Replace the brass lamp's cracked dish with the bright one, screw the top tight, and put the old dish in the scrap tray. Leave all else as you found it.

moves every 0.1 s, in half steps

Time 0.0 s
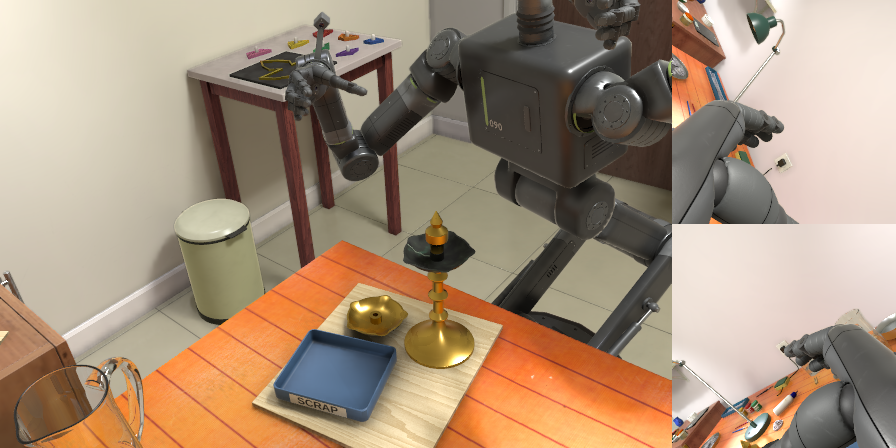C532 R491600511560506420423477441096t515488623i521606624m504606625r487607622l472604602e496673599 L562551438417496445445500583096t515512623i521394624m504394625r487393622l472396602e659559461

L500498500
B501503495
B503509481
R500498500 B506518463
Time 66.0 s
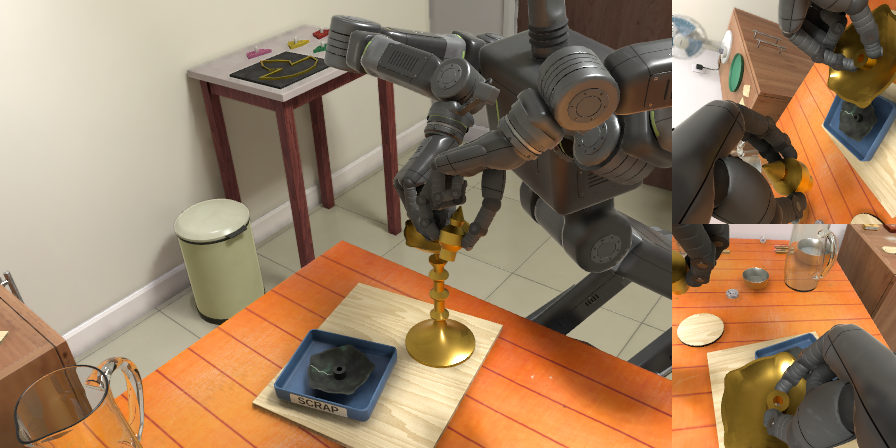C532 R526633449518587454407500463006t515533624i516562625m506545563r490542556l478542551e501591549 L528613416470588464576500435027t515473624i523432625m507432625r490457556l478458551e636566421

R501506504e505490496
R501508502e505492496
R501510502
R501508502
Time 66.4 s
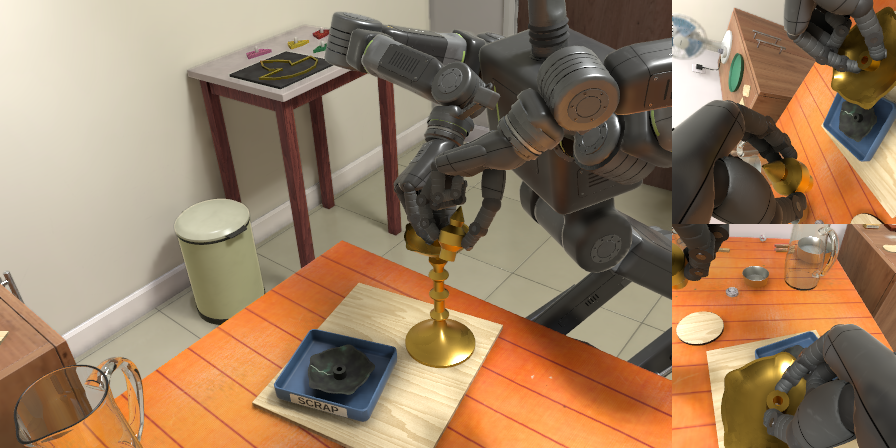C532 R526634448518587454407500463006t515533624i516562625m506545563r490542556l478542551e501590549 L528613416470588464576500435027t515473624i523432625m507432625r490457556l478458551e636566421

R501510504
R501508504
R501508502
R501508502
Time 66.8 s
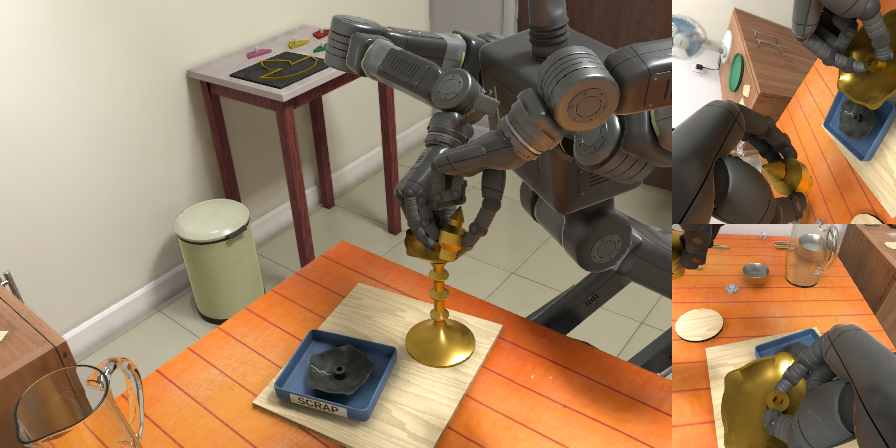C532 R526637449518587454407500463006t515533624i516562625m506545563r490542556l478542551e501591549 L528613416470588464576500435027t515473624i523432625m507432625r490457556l478458551e636566421

R501508502
R501508504
R501510504
R501508504
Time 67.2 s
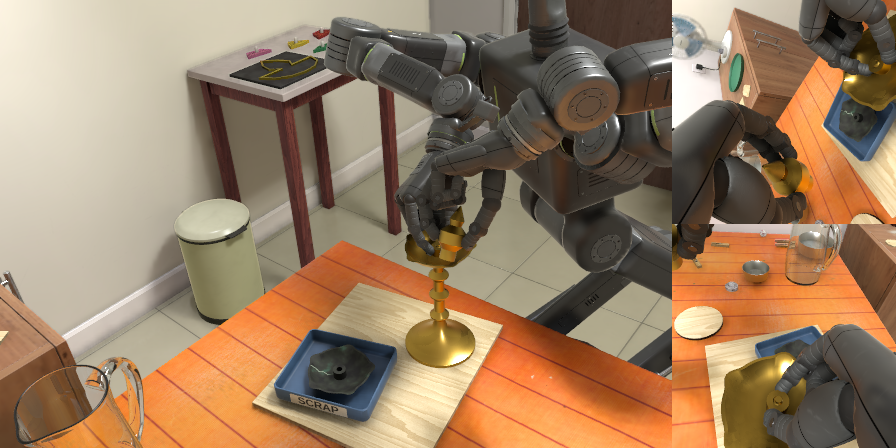C532 R526640449518587454407500463006t515533624i516562625m506545563r490542556l478542551e501592548 L528613416470588464576500435027t515473624i523432625m507432625r490457556l478458551e636566421

R501508502
hold
hold
R501498504
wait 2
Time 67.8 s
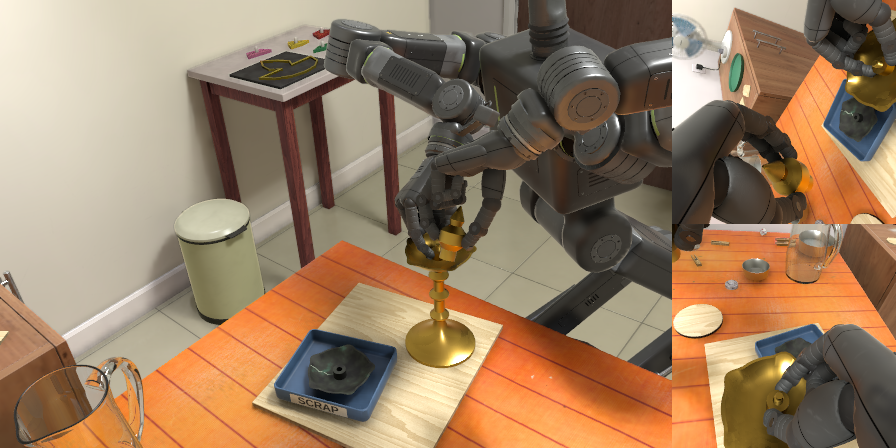C532 R526641449518587454407500463006t515533624i516562625m506545563r490542556l478542551e500593548 L528613416470588464576500435027t515473624i523432625m507432625r490457556l478458551e636566421

R501498502t501510497i502490497
Rt500501500i500499500
Rt500499500i500501500
Rt500499500i500501500
Rt500498500i500502500
Rt500498500i500502500
Rt500492500i500507500m500499504r500499502l500499501
Rm500499506r500498506l501498505
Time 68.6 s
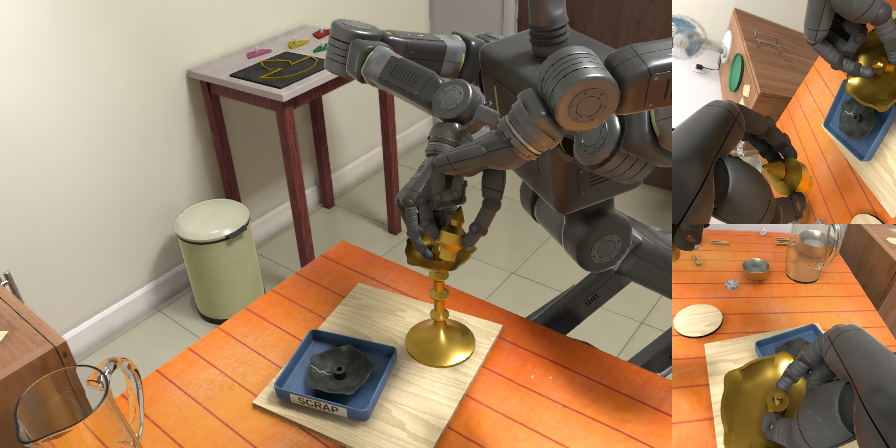C532 R526641449518587454407500463013t515528624i516567625m506544564r490542557l478542551e500593548 L528613416470588464576500435027t515473624i523432625m507432625r490457556l478458551e636566421

Rm500500506l500498504
Ri499502500m500500506l501498504
Rm500500505r500500502l500499504 L500500506501502498500
R501496502m500500504r500500502l501500504 L500508515505502494500
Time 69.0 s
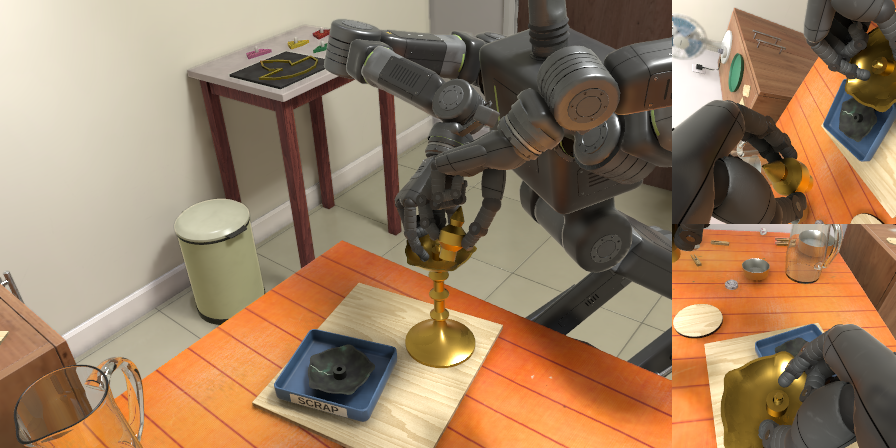C532 R526641449518587454407500463020t515522624i515572625m506544572r490540562l478539556e500593548 L528613416470589465576500435027t515474624i523432625m507432625r490457556l478458551e636566420

R501488502r500500502 L498522528510504491500
R501474502r500500502 L498538542516506485500
R490466515497498497500m500500501r500500502l500500501 L496546557521508479500
R467464539488492493500 L496546566524510476500
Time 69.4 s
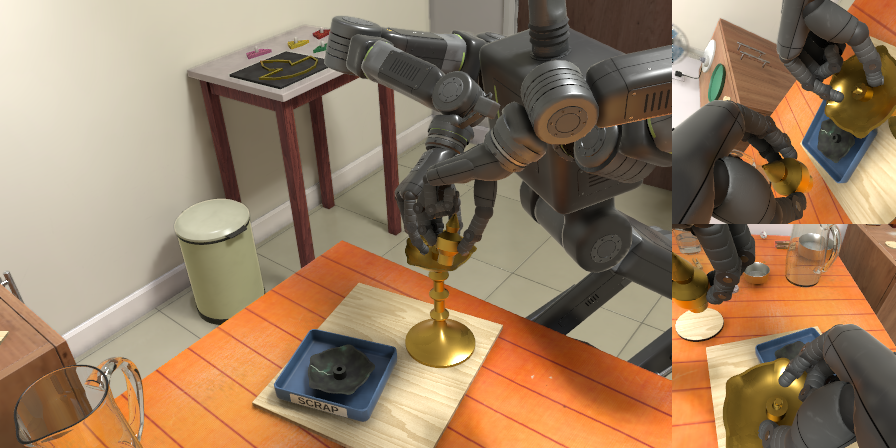C532 R526637449519587454407500463021t515522624i515572625m506544574r490540565l479539559e500591550 L528621424478594475573499432027t514474624i523432625m507432625r490457556l478458551e630565417

R447472561480486487500 L494536573524510476500
R436486575472482483500 L494524573522508477500
R441514569472480481500 L495512570519508480500
R456544550470478482500 L496506566518508482500
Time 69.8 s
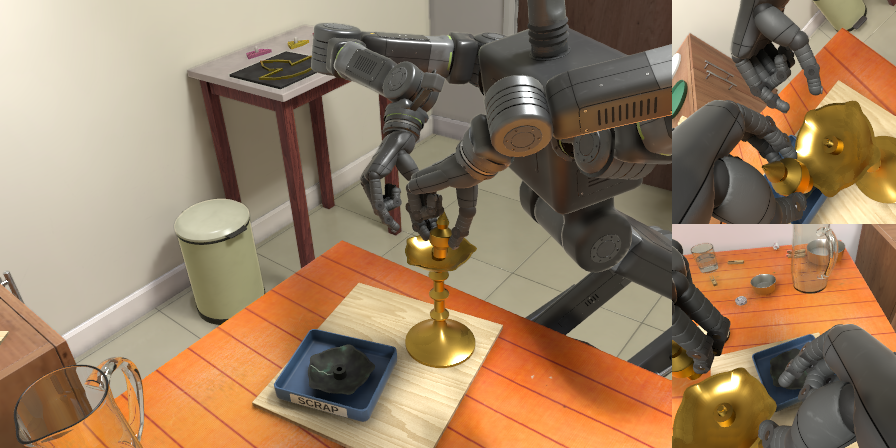C532 R515634461533575443412503452021t515522624i515572625m506544574r490540566l478539560e491602574 L527627439492599491569499428027t514474624i523432625m507432625r490457556l478458551e620564414

R471572531470478482500 L498504557516506485500
R486594517470478484500 L500506542513504488500
R497604505470480484500 L501506527509502493500
R512604490473482485500
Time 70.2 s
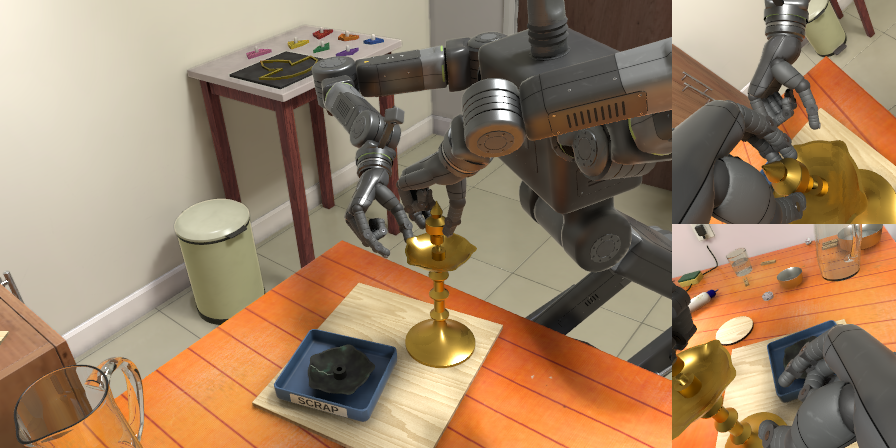C532 R512651465551558436421502439021t515522624i515572625m506544574r490540566l478539560e490626588 L526629448501600501566500425027t514474624i523432625m507432625r490457556l478458551e613563413

R524586476480486487500
R536558460487492491500
R544532452e515558450
R548520449
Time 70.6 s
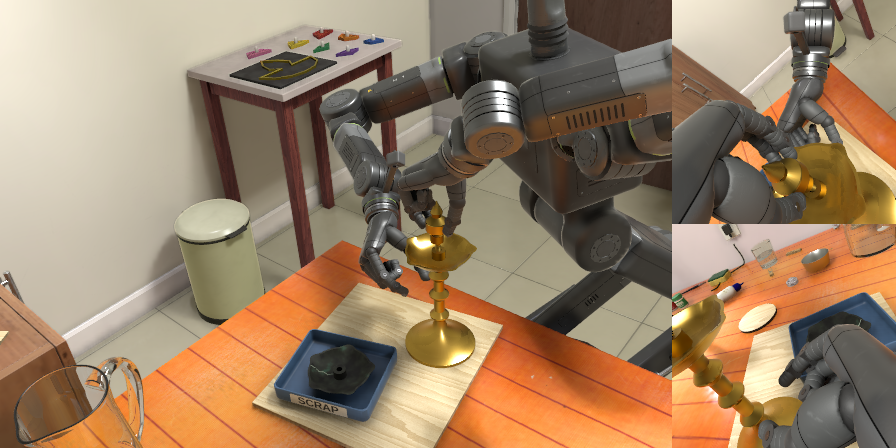C532 R518665458559547434425500434021t515522624i515572625m506544574r490540566l478539560e494643583 L526629448501600501566500425027t514474624i523432625m507432625r490457556l478458551e614563413

R543514454
R535510463
R522504477498500501500
hold
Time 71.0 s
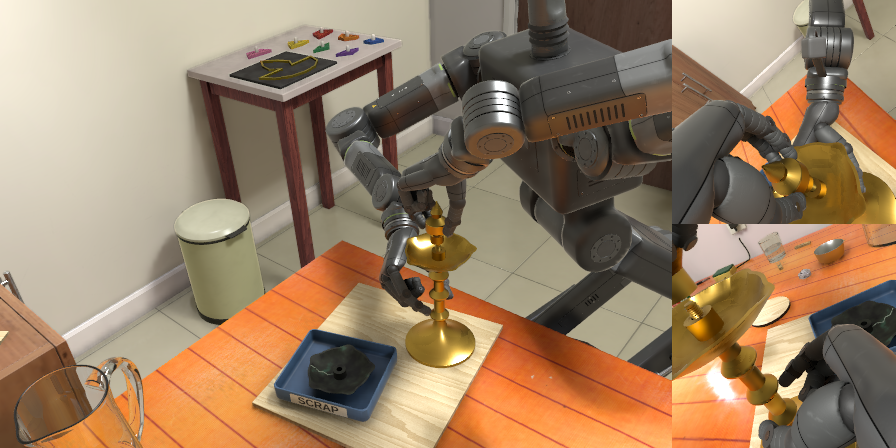C532 R525667449559547434425500434021t515522624i515572625m506544574r490540566l478539560e497649574 L526629448501600501566500425027t514474624i523432625m507432625r490457556l478458551e613563413

hold
R501496502
hold
Rt499502500i500498500 Lt501485496i500508498
Rt499505500i500496500 L502498501t501484496i500509498
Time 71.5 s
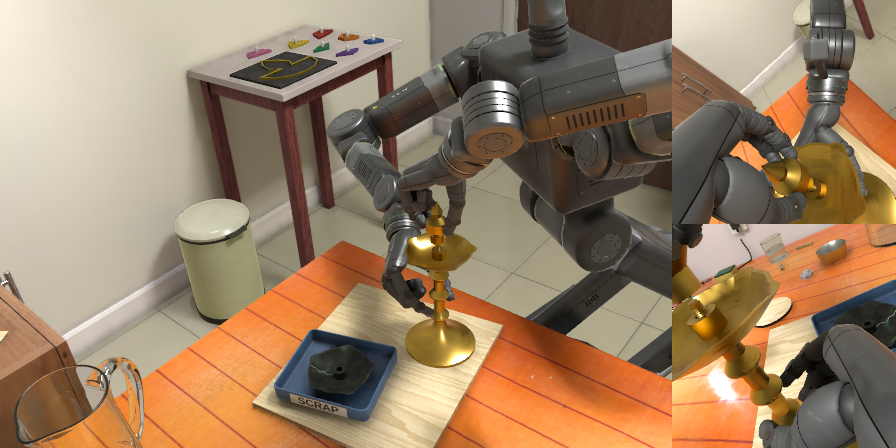C532 R526667449559547434425500434019t515523624i515571625m506544574r490540566l478539560e497650574 L526629448501600501566500425026t514473624i524432625m507432625r490457556l478458551e613563413

R503498503i500496500 L504498501
Rt500504500i500496500 L504500501m499507498
Rt500504500i500496500 L502500501
R501498502t500504500i500495500 L501502502
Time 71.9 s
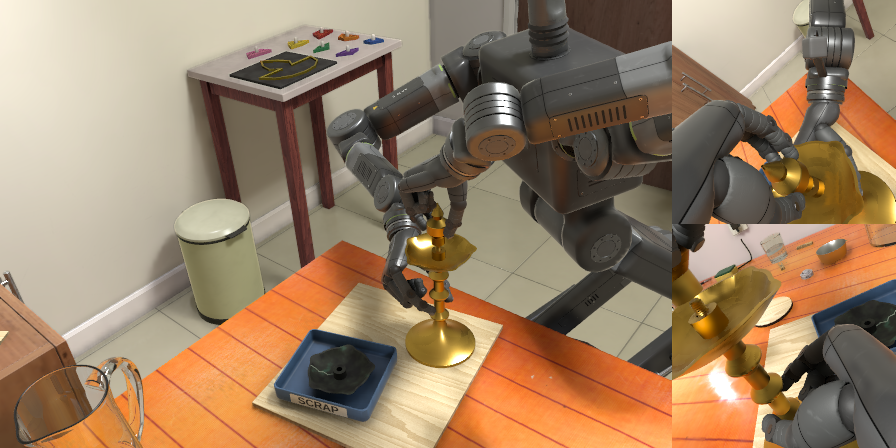C532 R526667449559547434425500434011t515529624i515566625m506544574r490540566l478539560e497650574 L527630448501600501566500425026t513473624i525432625m506432625r490457556l478458551e614563412

Rt500504500i500495500 L501504504
Rt500504500i500495500 L501506504
Rt500504500i500495500 L501506504498502501500t503485496i498508498m500506498
Rt500504500i500499500 L501502502498510501500
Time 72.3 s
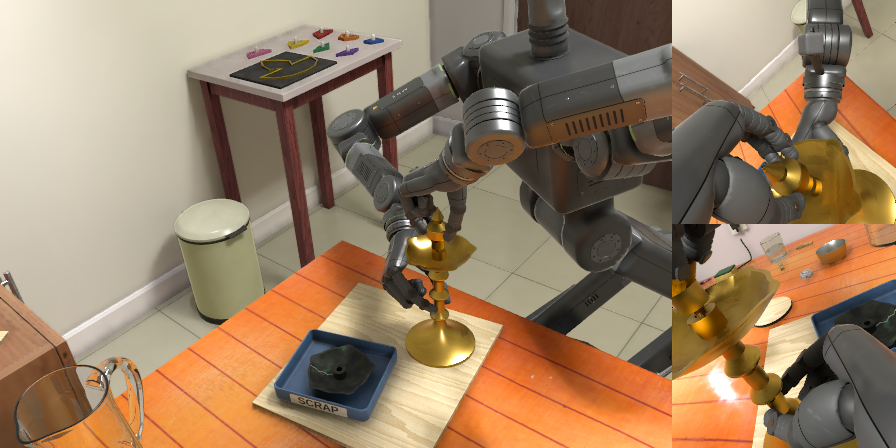C532 R526667449559547434425500434005t515533624i515562626m506544574r490540566l478539560e497650574 L527632448501600500566500424026t514473624i524432625m506432625r490457556l478458551e613563412

Rt500499500i500498500 L501498502500520500500
Rt501505498i501492498m500500499l500500499 L501498502500538500500
Rt501511496i502485495m500500497r500500497l501500497 L501498502500554500500
R502500501t502517494i503482493 L501498504500570500500
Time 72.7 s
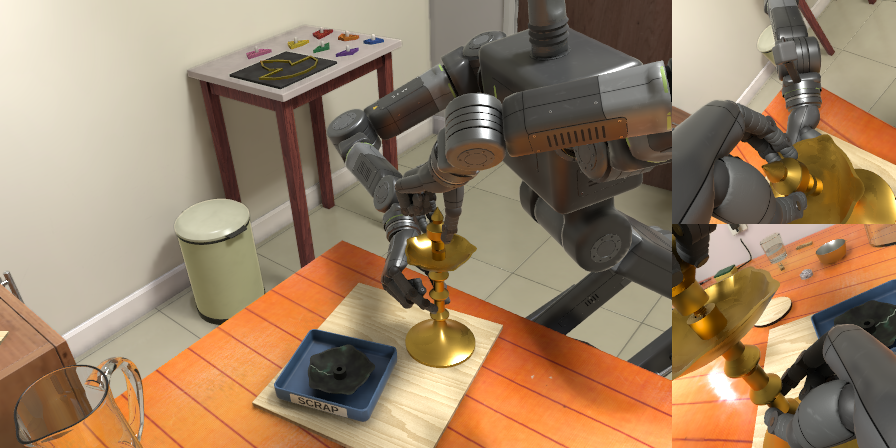C532 R526667449559547434425500434003t515534624i515560625m507544572r490540564l479539558e497650574 L527632448501600500541500409026t515473624i524432625m506432625r490457556l478458551e608568407

Rm500500497r500500497 L501498504500580500500
R503502503m500500497r500500497l501500498 L501498504500588500500
Rm500500497l501500498 L501498504500588500500
Rm500500497r500500497l500500498 L501498504500588500500
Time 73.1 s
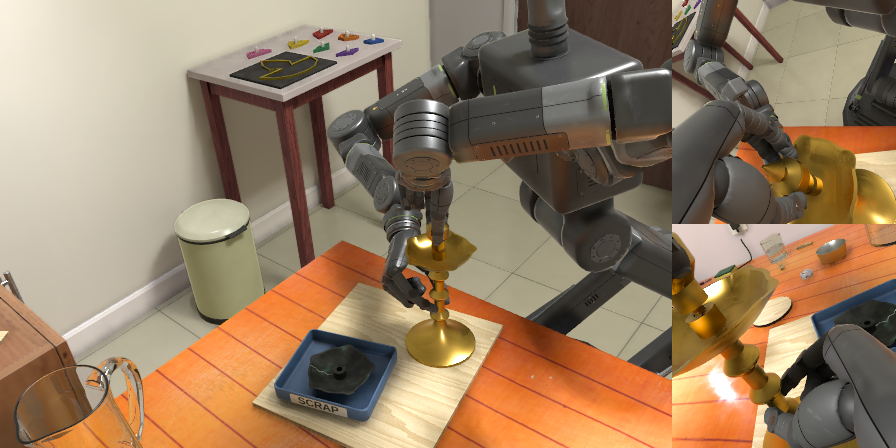C532 R526668449559547434425500434003t516534624i516560625m507544569r490540561l479539555e497650574 L526632448501600500482500402026t515473624i524432625m506432625r490457556l478458551e593570405

R502502501m500500497r500501497l500500498 L503498503500588500500
L503498503500588500500e424498518
Rm500500497r500501497l500501498 L503498503500588500500
L503498503500588500500
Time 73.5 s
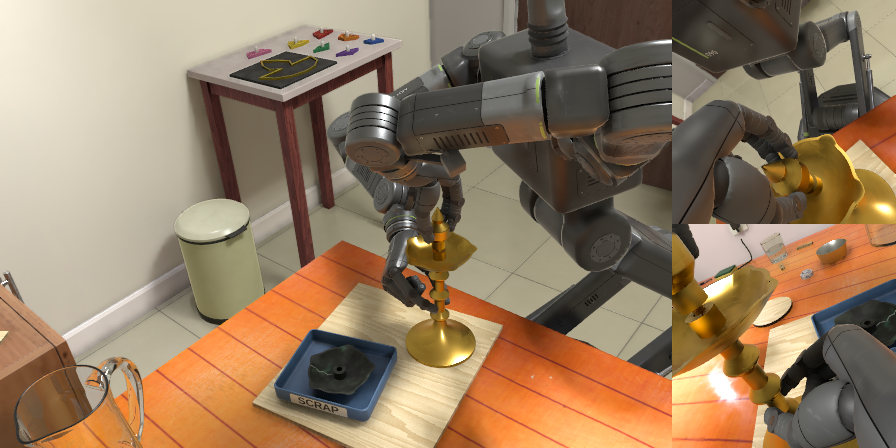C532 R526668449559547434425500434003t516534624i516560625m507544566r490541558l479540553e497650574 L526632448500600500428500431026t515473624i524432625m506432625r490457556l478458551e578569409

Rm500500497r500501498l500501498 L503498503499588498500
L503498503499588498500t500484495i499509497
L503498503500588500500
Rm500501499r500502499l500501499 L503498503500588500500e466498520
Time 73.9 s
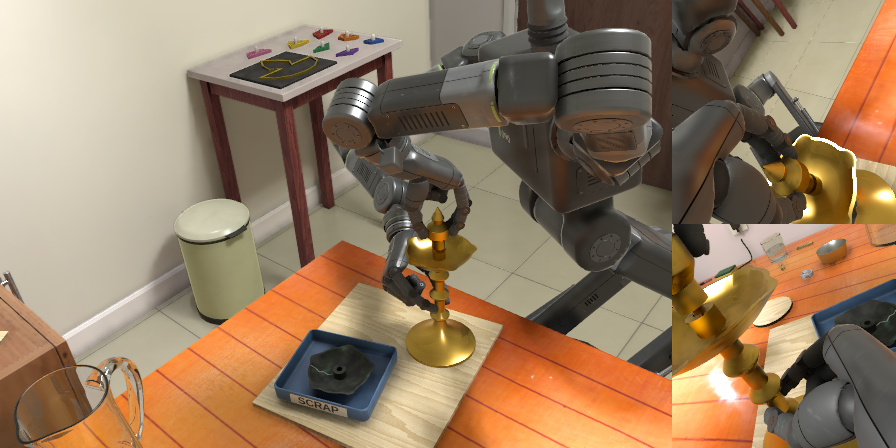C532 R526668449559547434425500434003t516534624i516560625m507544563r490542556l478541551e497650574 L527632448500600500401500485026t514474624i524433625m506433625r490457556l478458551e567567414

L502498501500588500500
L503498503500588500500
L503498503500588500500
L503498503498588501500e493500504
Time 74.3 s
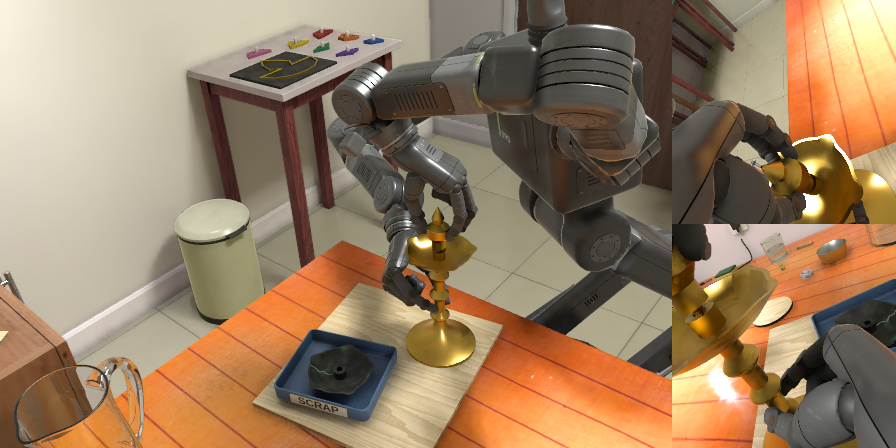C532 R526668449559547434425500434003t516534624i516560625m507545563r490543556l478542551e497650574 L527632448500600500411500546026t514474624i524433625m506433625r490457556l478458551e563567417

L502498501498588501500
L502498501500588500500
L502498501500588500500
L502498501500588500500e528492490
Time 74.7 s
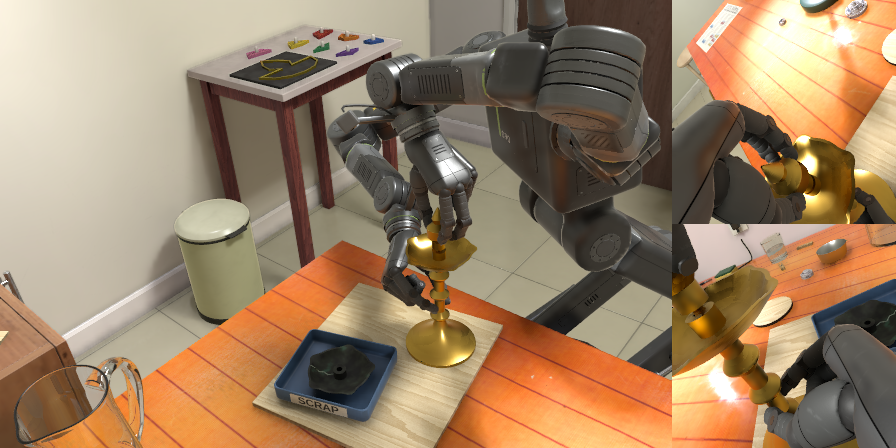C532 R526668449559547434425500434003t516534624i516560625m507545563r490543556l478542551e497650574 L527632448500600499454500589026t514474624i524433625m506433625r490457556l478458551e565567416

L502498501500586500500
L502498501500572500500
L502498501500554500500e530502483
Rt500515495i503483494 L502498501500530500500
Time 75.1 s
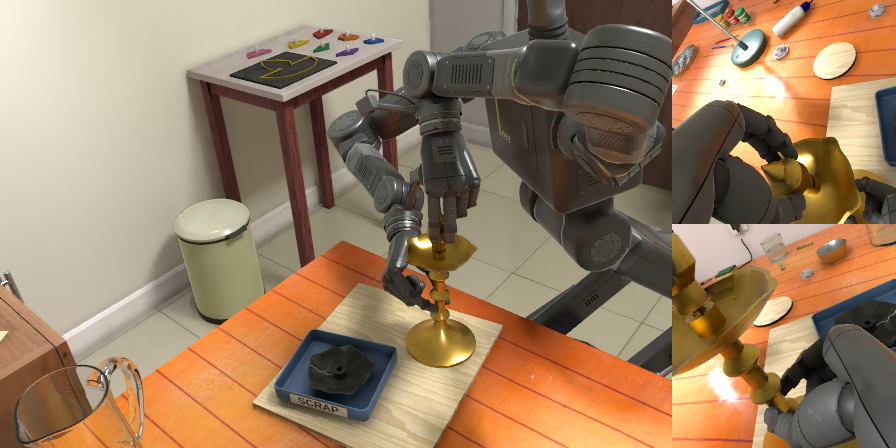C532 R526668449559547434425500434003t516534624i516560625m507545563r490543556l478542551e497650574 L527632448500600500499500600026t514474624i524433625m506433625r490457556l478458551e571567413

L502498501500512500500
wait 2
Lt501491498i499505499m500503499
L501498502500498500500t500499500i500501500m500501500
L501498502500494500500t500501500i500499500m500499500
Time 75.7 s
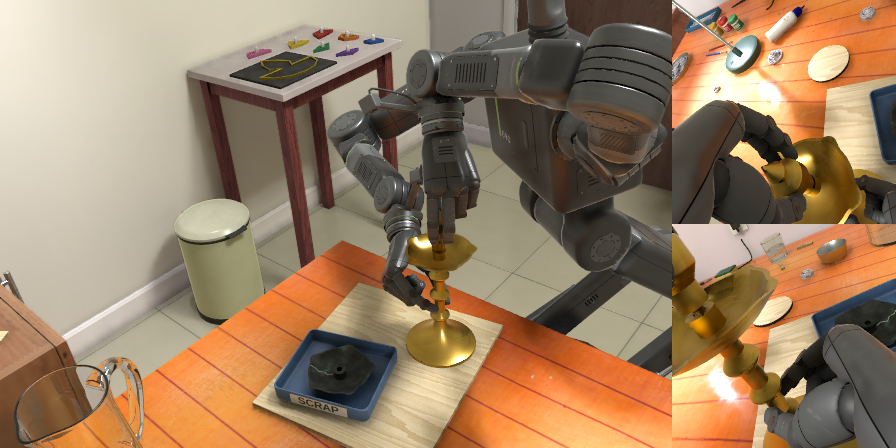C532 R526668449559547434425500434003t516534624i516560625m507545563r490543556l478542551e497650574 L527632448500600500500500600028t514475624i524432625m506432625r490457556l478458551e572567413

L501498504502486499500t500501500i500498500m500498500
L501498504506466500500t500501500i500498500m500497500
L502498501513444501500t500502500i500497500m500497500
L504498501516422504500t500503500i500497500
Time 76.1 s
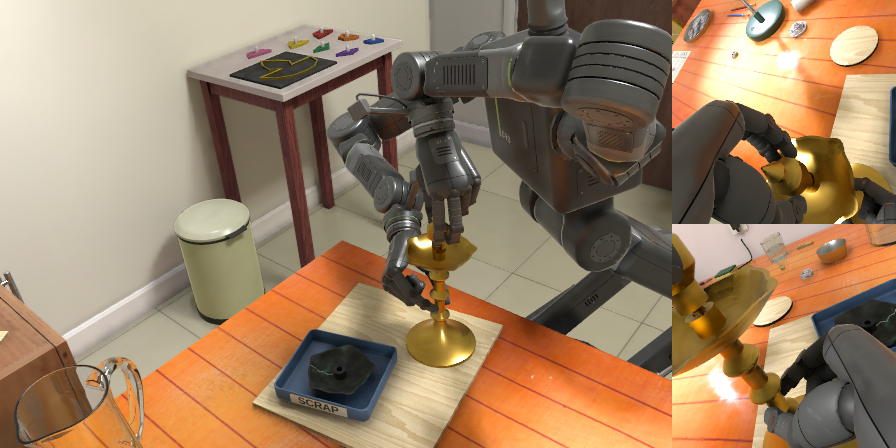C532 R526668449559547434425500434003t516534624i516560625m507545563r490543556l478542551e497650574 L527632448499600506472494596033t514477624i524429625m506429625r490457556l478458551e571566414

L504498501517406508500
L504498501516398512500t501502500m500498500r500500503l500501504e508504491
L506498500515396515500r500501504l500501503
L507498502513398517500r500502507l501502506
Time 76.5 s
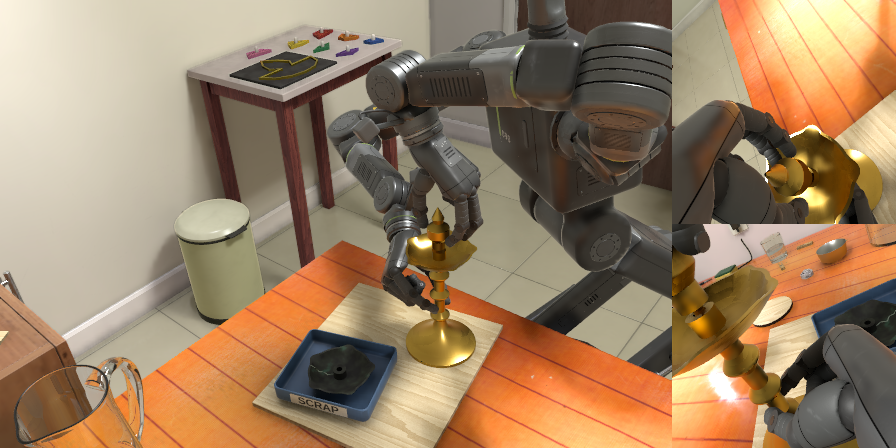C532 R526668449559547434425500434004t516534624i516560625m507545563r490543556l478542551e497650574 L527632448484598511418480554037t514479624i524428625m506427625r490458559l478459554e573566413

L507498504509398518500r500501504l500500503
L506498507506396521500i499499500r500500504l500500503e539506483
L506498507502396520500r500500502l500500502e542502486
L504498507497398520500r500500502e541496492
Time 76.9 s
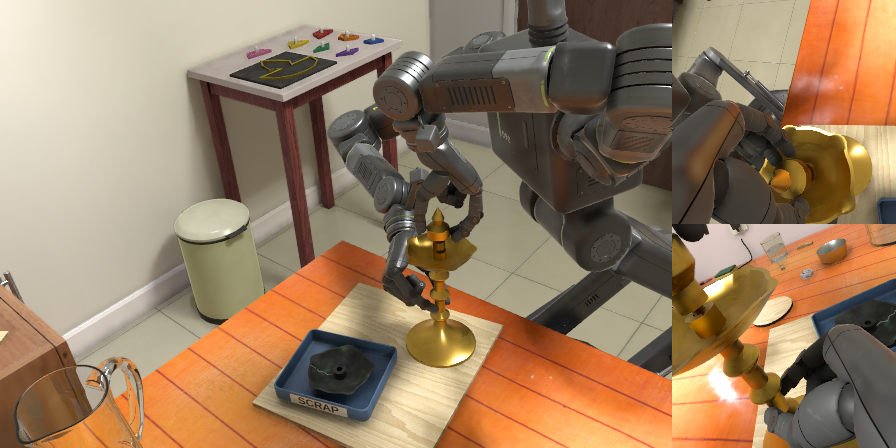C532 R526668449559547434425500434004t516534624i516560625m507545563r490543556l478542551e497650574 L527632448467594495407467487038t515479624i523427625m506427625r490459564l478460558e580566410

L503496510495396518500r500500502e537488500
L501498510495390512500l501500501e531484506
L498496509497386505500r500501501e524478512
L494498508498380501500e519478515
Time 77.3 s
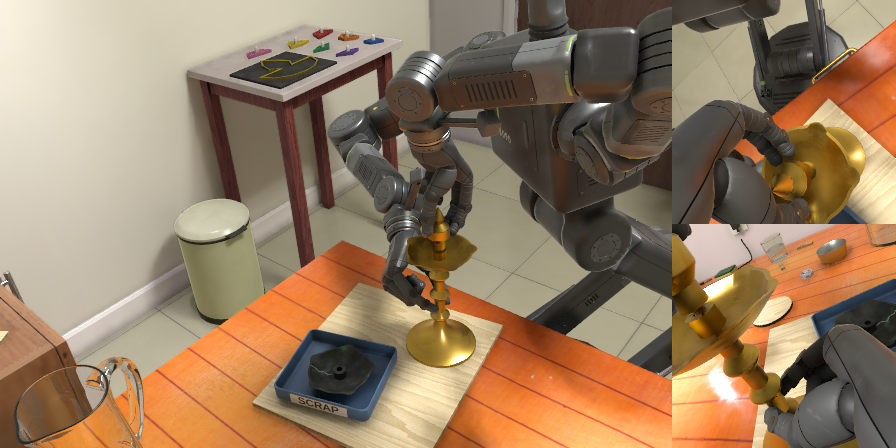C532 R526668449559547434425500434004t516534624i516560625m507545563r490543556l478542551e497650574 L527632449475591468444460428038t514479624i523427625m506427625r490459566l479460559e586563412

L493496506498378501500t501500500l500501501e518492505
L493498504500380500500e521494502
L494496502501380502500e525498499
L494496502500380500500
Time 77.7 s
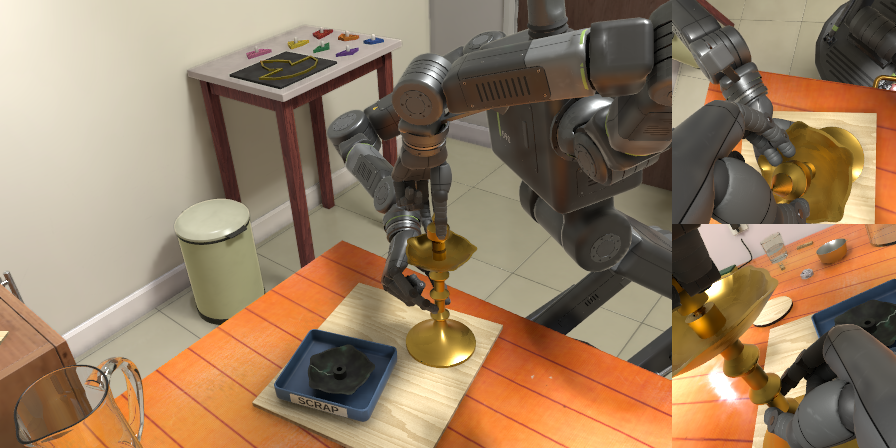C532 R526668449559547434425500434003t516534624i516560625m507545563r490543556l478542551e497650574 L527632449508591460517459410038t515480624i523427625m506427625r490460566l479461560e590561413

L494498502500382500500e529470527
L494496500498396501500
L496496499498416501500
L500496500501450502500
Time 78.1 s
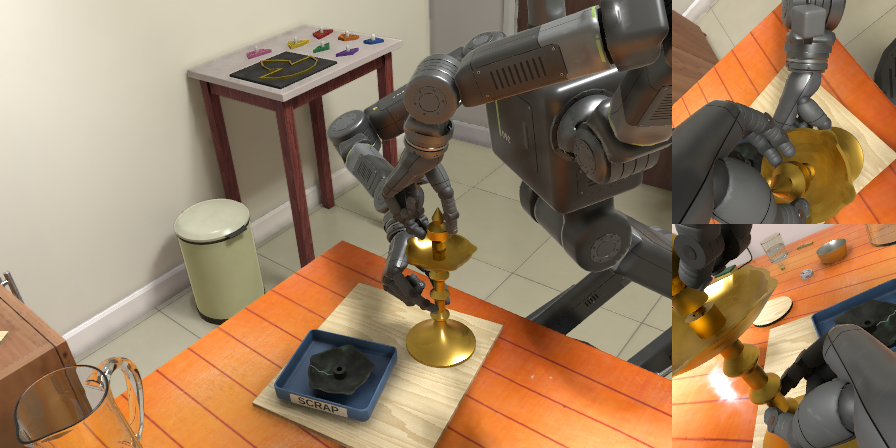C532 R526668449559547434425500434003t516534624i516560625m507545563r490543556l478542551e497650574 L526631449531591473569459441038t515480624i523427625m506427625r490460566l479461560e595554420

L501498502501480502500
hold
hold
hold
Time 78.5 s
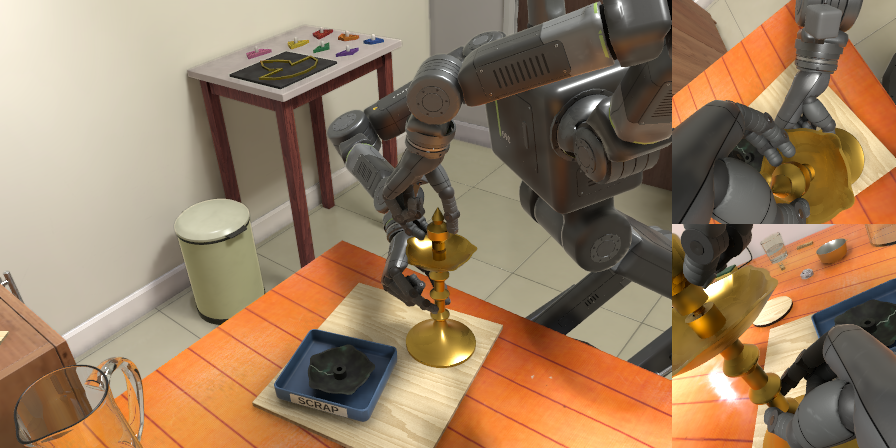C532 R526668449559547434425500434004t516534624i516560625m507545563r490543556l478542551e497650574 L526631449532591475572460443038t515480624i523427625m506427625r490460566l479461560e596553421

L502498501500506500500t500496500i500504500m500505500
L504498501500516500500
L505498503500542500500t500496500m500505500e490524472
L506498507500570500500t499500500i500499500m501500500
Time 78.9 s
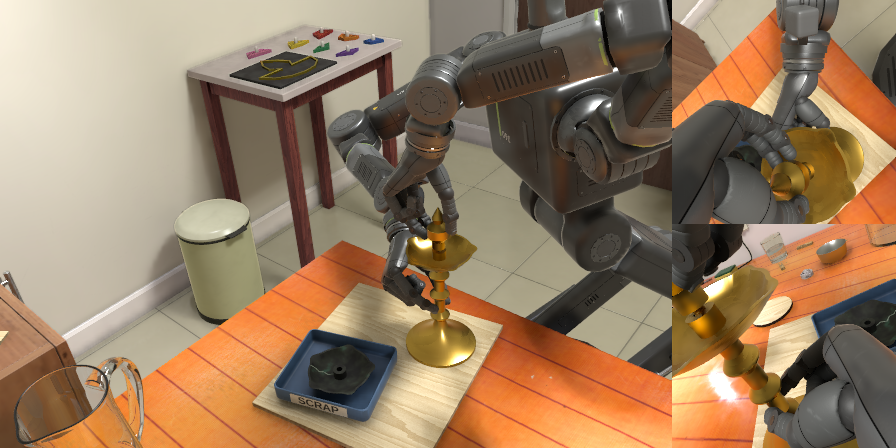C532 R526668449559547434425500434004t515534624i516560625m507545563r490543556l478542551e497650574 L527631449526591469559460430032t516477624i523430625m506431626r490460566l479461560e595555419

L508498506500598500500t500495499i500501500m500502499r500500499l500499499
L510498505500616500500t500489498i500504499m500505498r500500497l501500497
L512498505500624500500t500486497i500506499m500506498l501500497e467542466
L511498503500626500500m500506498r500500497l501499497e467538472
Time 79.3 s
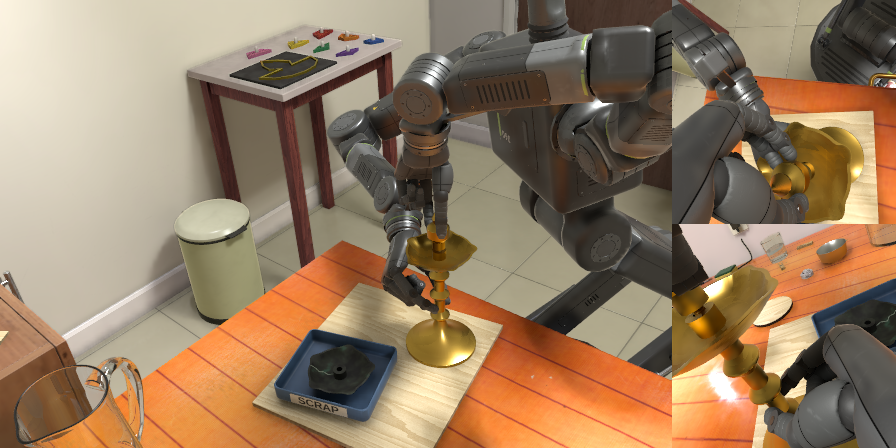C532 R526668449559547434425500434004t515534624i516560625m507545563r490543556l478542551e497650574 L527631449496591460492459409029t516476624i524432625m506431625r490460563l479461557e590563411

L510498499500626500500t500486497i499505499m500507498r500500497l501500497e471534477
L510498499500626500500r500500497l500500498e473526485
L508498498500626500500r500500497l500500498e478522488
L507498496499628498500r500500497l500500498e480520489
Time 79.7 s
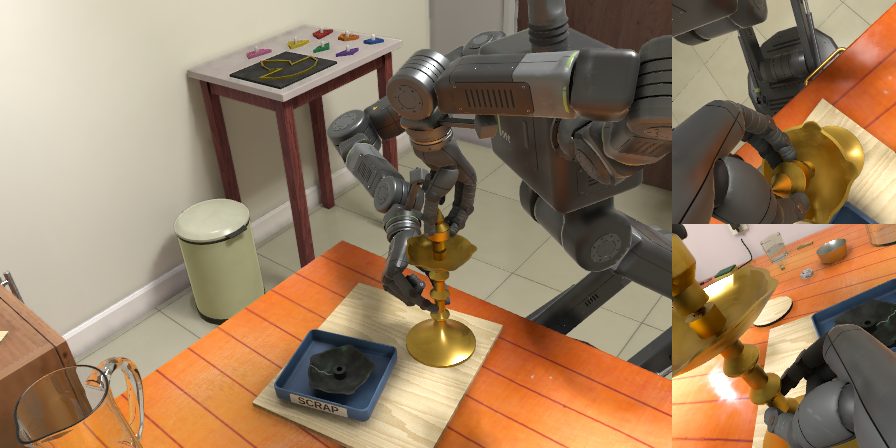C532 R526668449559547434425500434004t516534624i516560625m507545563r490543556l478542551e497650574 L527631448466591477425459448029t517475624i523431625m506432625r491460560l479460554e585568407

L505498494499628498500e484522488
L502498493500628500500r500499498l500499498
L500498494500626500500
L500500494498626501500
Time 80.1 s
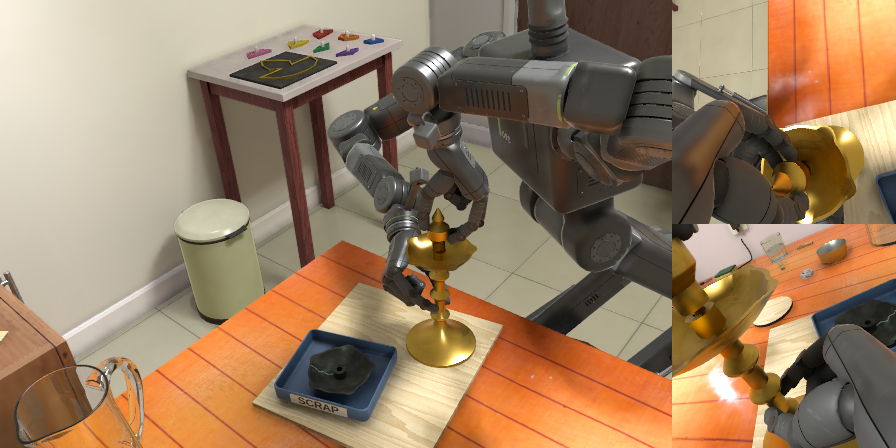C532 R526668449559547434425500434004t515534624i516560625m507545563r490543556l478542551e497650574 L527631448461591512412459526029t517475624i523431625m506432625r491459557l479460552e583573405

L497500497498626501500t498487497i500506499r499499499l500499499e499526484
L495498497498628501500
L493498498499628498500
L494500500498628499500r500498499
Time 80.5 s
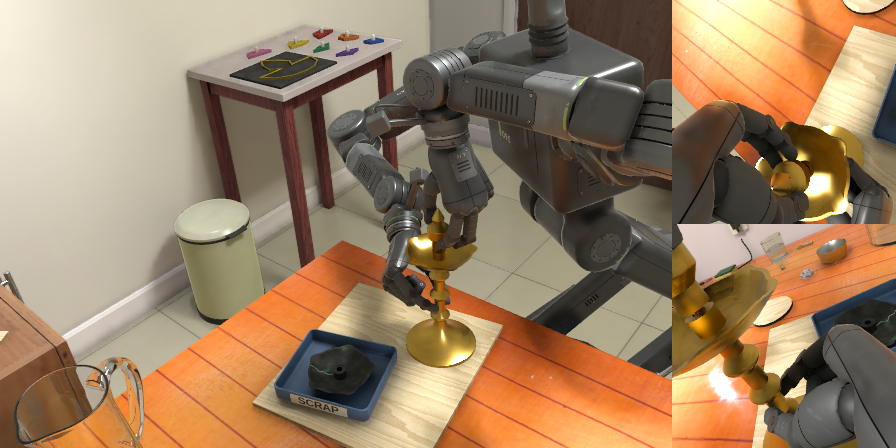C532 R526668449559547434425500434004t516534624i516560625m507545563r490543556l478542551e497650574 L527631447485591538464459584028t516475624i524431625m506431625r490459557l478459551e584578402

L492500502498628501500e509534481
L493500504501628502500e510536483
L493500506500626500500e510534483
L494498508500626500500e509528487
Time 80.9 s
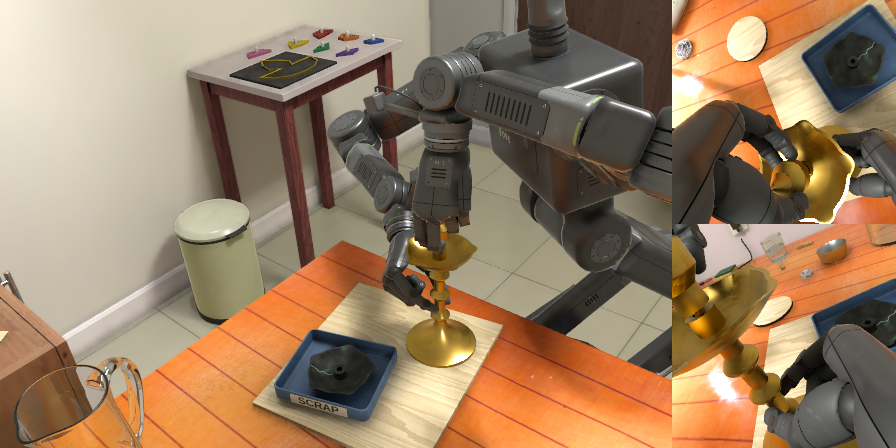C532 R526668449559547434425500434004t515534624i516560625m507545563r490543556l478542551e497650574 L527631448520591536542459581028t516475624i524431625m506431625r490457556l478459551e586584398

L495498510501628502500e507526490
L495500512501628502500e505526488
L497500511501628502500t498489497i499505499e502522491
L499498513501624502500e498522492
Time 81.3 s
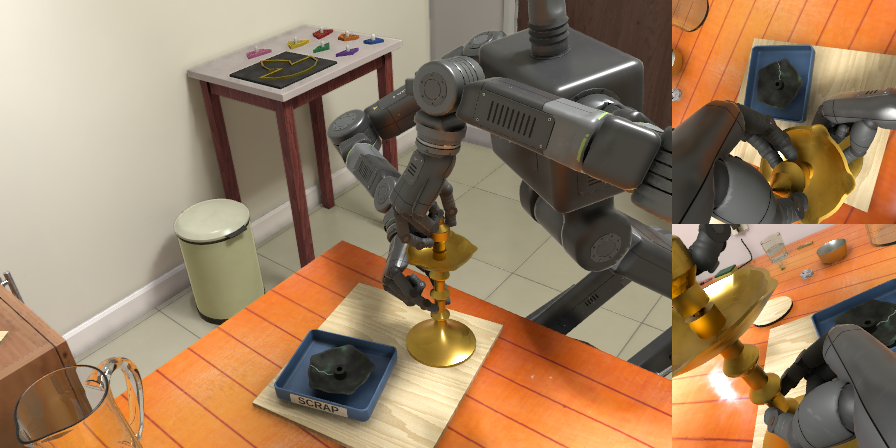C532 R526668449559547434425500434004t516534624i516560625m507545563r490543556l478542551e497650574 L526632448541591508589459519029t516475624i524431625m506431625r490457556l478459551e587589396

L501498512501610502500
L503500510501590502500
L502500506501554502500t500488497i499506499m500508497
L501498504
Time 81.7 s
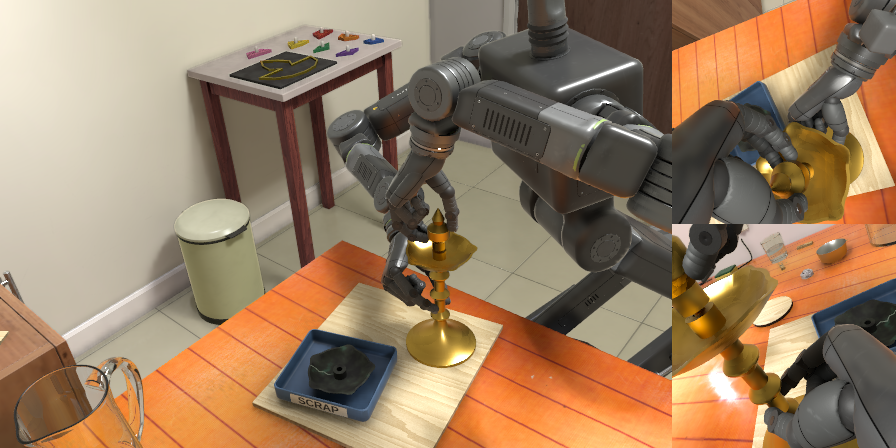C532 R526668449559547434425500434004t515534624i516560625m507545563r490543556l478542551e497650574 L526632448538591487587459471029t515475624i524432625m506431625r490457556l478459551e586591396

hold
hold
L501498502500496500500t500493499i500503500m500504499
L502498501500488500500t500499500i500499500m500500501
L502498499500466500500t500501500m500499500
